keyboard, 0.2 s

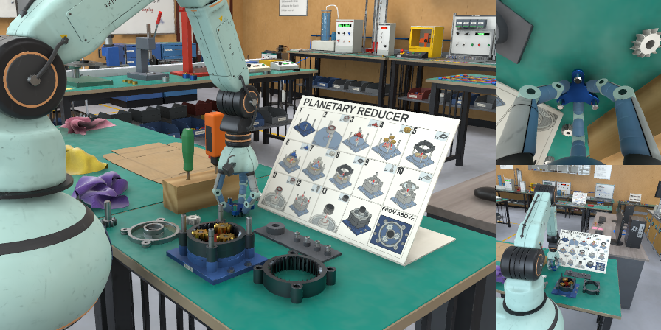R -21 428 1156, 0 100 -1, -73 0 69, 29, tips 0 -23 146, 19 11 145, -20 11 146. Base. Camera 452, 0 27 96, 100 0 0

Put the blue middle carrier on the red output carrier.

> x15 middle 0 -1 0
